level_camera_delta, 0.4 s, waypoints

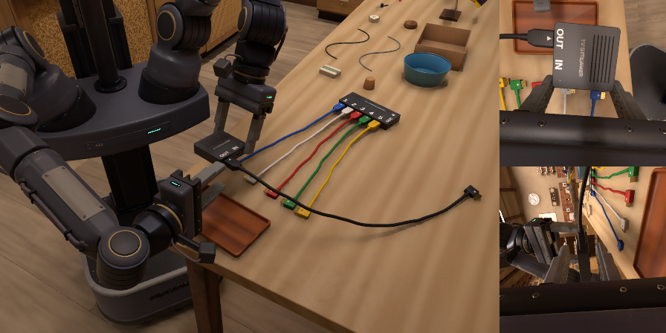R -61 502 546, 53 10 84, -5 100 -8, 34. L -35 507 667, -25 92 -30, -74 2 67, 74. Camera 616, 0 66 76, 100 1 0

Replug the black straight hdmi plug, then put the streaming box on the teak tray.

R502502500501500499500 L500500500500501500481
